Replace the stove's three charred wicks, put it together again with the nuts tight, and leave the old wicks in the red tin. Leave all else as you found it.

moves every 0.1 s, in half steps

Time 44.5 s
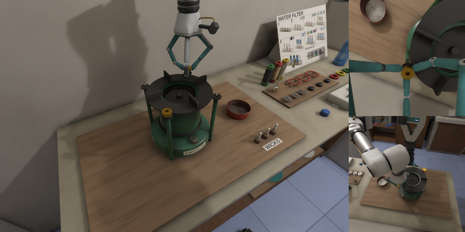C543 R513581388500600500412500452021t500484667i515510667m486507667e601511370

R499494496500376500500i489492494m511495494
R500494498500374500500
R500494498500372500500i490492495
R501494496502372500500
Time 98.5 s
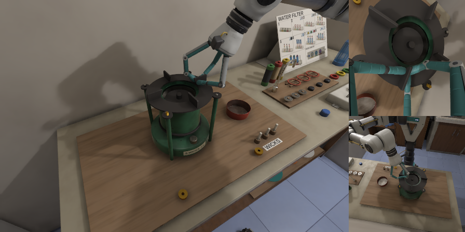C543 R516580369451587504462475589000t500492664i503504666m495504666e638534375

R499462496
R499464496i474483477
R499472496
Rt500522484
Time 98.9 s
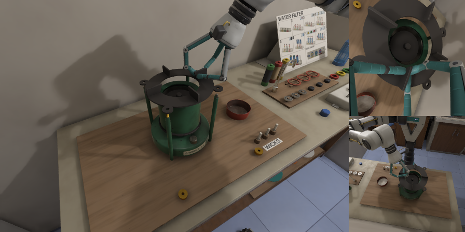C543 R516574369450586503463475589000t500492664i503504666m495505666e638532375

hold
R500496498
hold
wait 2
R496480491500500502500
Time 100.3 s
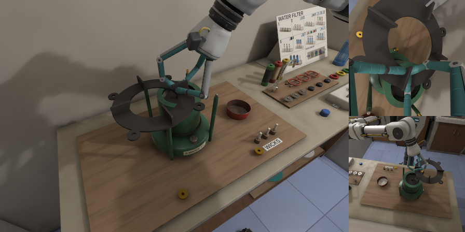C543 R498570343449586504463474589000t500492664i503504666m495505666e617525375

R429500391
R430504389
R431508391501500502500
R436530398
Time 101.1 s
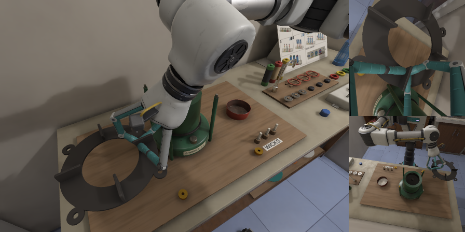C543 R477585312448585506465472589000t500492664i503504666m495505666e583525366

R488618474
R495624488
R497624493500500502500
R499626494
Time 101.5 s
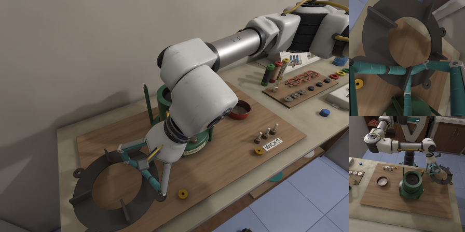C543 R476607310447584506465471589000t500492664i503504666m495505666e581537365

R499622494
R499610494501500502500
R499592496
R501566496
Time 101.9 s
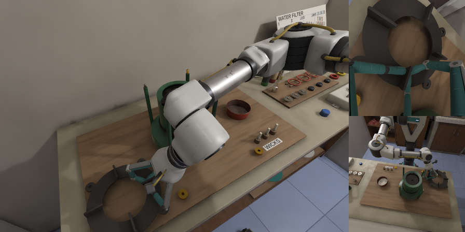C543 R476626309446584507465471589000t500492664i503504666m495505666e580549363

R501542496
R501520496
hold
hold
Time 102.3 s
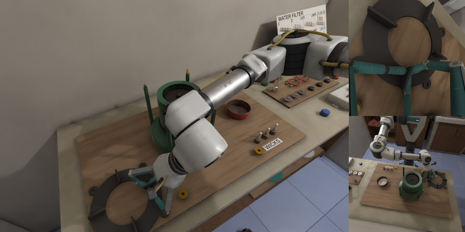C543 R476631309446584507465470589000t500492664i503504666m495505666e580552363

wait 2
R499494498t500515490i482487484m518488485
Rt500502498i498497495m503497495
R499492498t500492503i510504501m491503501
R500492498t500490503i512505501m490504501
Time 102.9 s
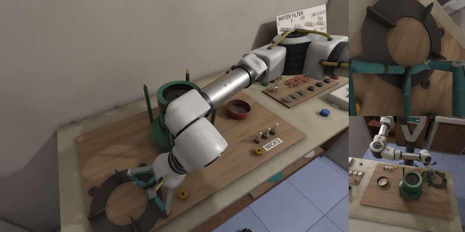C543 R476630309446584506465470589010t500487666i509506666m491506666e580552363

Rt500491504i513505502m491504503
R500496498t500497501i505502501
Rt500501500i500500501
Ri498499500
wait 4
R500500498
hold
hold
hold
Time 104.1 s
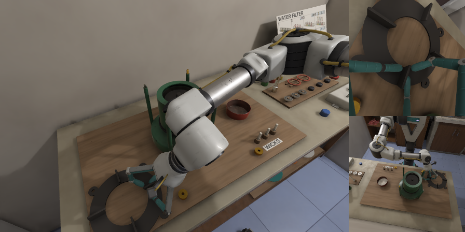C543 R476629309446584506465471589022t500483668i515508668m485509668e580552363

R499498498500498500500
R498498500500496500500m500499500
R498496500
R500482498500496500500
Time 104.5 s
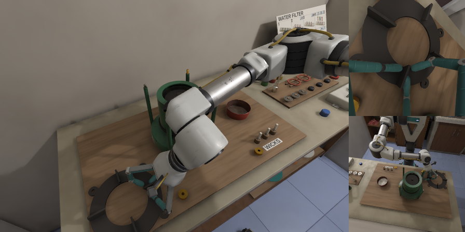C543 R476629309446584505463471588022t500483668i515508668m485508668e581551363

R501460496
R499428498501498494500
R498402500501498488500
R496382501500498482500
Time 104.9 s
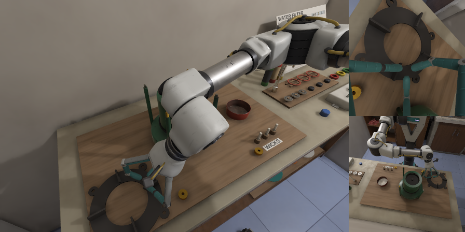C543 R476617310449586505461472588022t500483668i515508668m485508668e580545364

R498374500498498481500
R498372500498498481500
R500372502500498482500
R502374509501498480500
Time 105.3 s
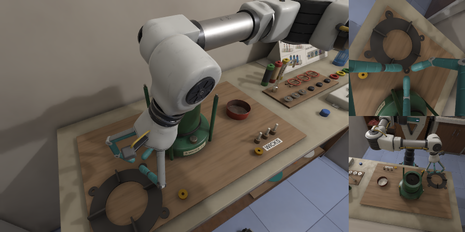C543 R477595310459591504457477587022t500483668i515508668m485508668e576531362

R507376520499498479500
R521390542498498481500
R532406563498498481500
R544430584498498481500
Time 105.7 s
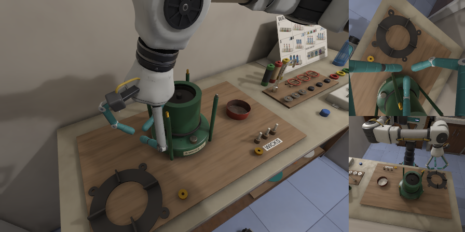C543 R481577318470595503454483587022t500483668i515508668m485508668e577520362

R549448596498498481500
R554466601498500481500
R555476604499500479500
R555480606501500480500
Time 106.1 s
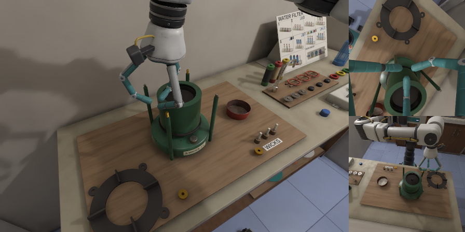C543 R491572336481598501452490587022t500483668i515508668m485508668e586517366

R555482606501500480500
R554484603498502481500
R551484598498502481500
R540486582499502479500
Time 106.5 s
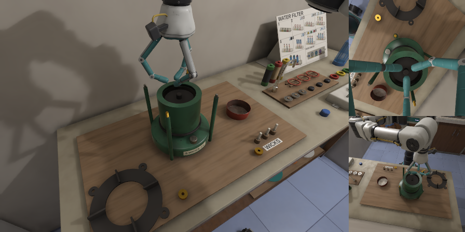C543 R501569355492600500451496587022t500483668i515508668m485508668e593516368

R529488558500500482500
R515494530501500486500
R505496512
hold
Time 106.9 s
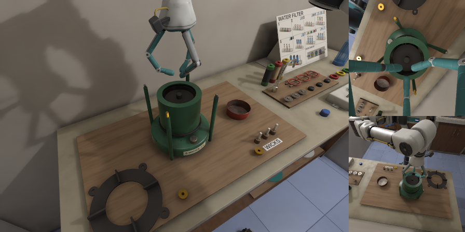C543 R505568361500600500451500587022t500483668i515508668m485508668e592514368

hold
hold
Rt500499500m500501500
Rt500490510i507505510m493505510
Rt500466526i528516526m472516526
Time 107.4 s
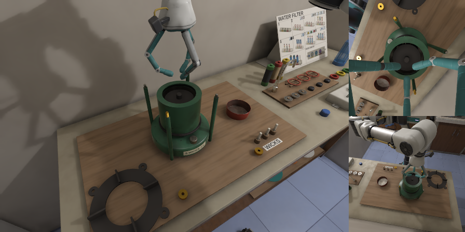C543 R505568361500600500451500587037t500474676i521512676m479512676e592514367

Rt500441530i551530530m449530530
Rt500443517i555532517m445532517
hold
Rt500484499i514508499m486508499
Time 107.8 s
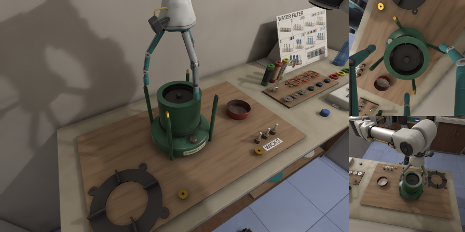C543 R505568361500600500451500587174t500409700i582547700m418547700e592514367

hold
hold
R499518496t500503500i498499500m502498500
R499538496t500509500i493496500m507496500
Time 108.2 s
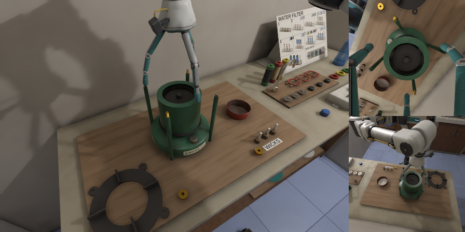C543 R505570361500600500451500587175t500407700i581547700m419547700e592514367

R501560496t500511500i490494500m509494500
R500570498t500504500i498499500m502499500
R501570496t500512502i484491503m516491503
R500560498t500501500i499499500m501500500
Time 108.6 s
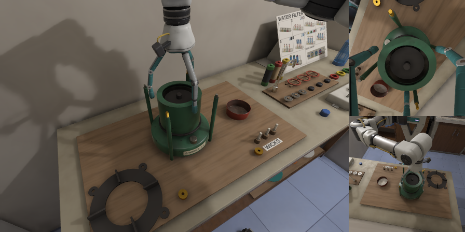C543 R505582361500600500451500587144t500420701i567539702m432539702e593520369

R499538498t500500499i500500498m500500498
R499516498t500511501i488493501m512493501
Rt500531502i462478502m538478502
Rt500496499i504502499m496502499
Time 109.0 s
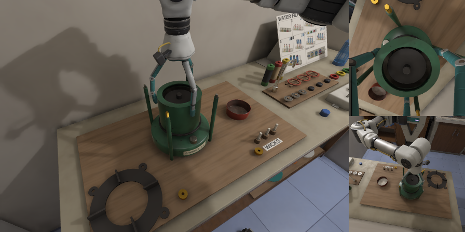C543 R505585361500600500451500587132t500427701i563536702m437536702e593523369

Rt500489498i510506497m490506497
Rt500488498i511506497m489506497
Rt500501499i501500499m499501499
Rt500505500i495497500m505497500
